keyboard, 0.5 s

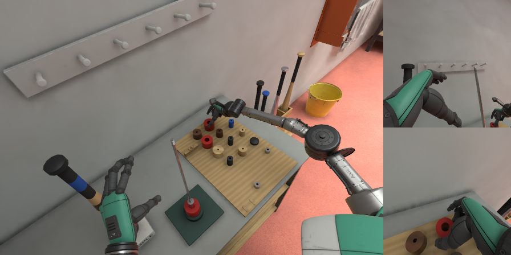R 3 764 729, -55 84 -1, 0 2 100, 52, tips 15 1 124, 15 92 126, 6 44 74, -10 40 66, -21 39 60. L -164 427 223, 21 44 87, 46 75 -48, 96, tips 15 12 123, 21 -106 124, 4 -106 125, -13 -107 122, -28 -104 102. Base. Camera 839, -9 75 66, 99 11 0

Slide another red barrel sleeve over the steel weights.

R> d2 f27 s3 x15 thumb 0 9 0 index 0 -9 -1
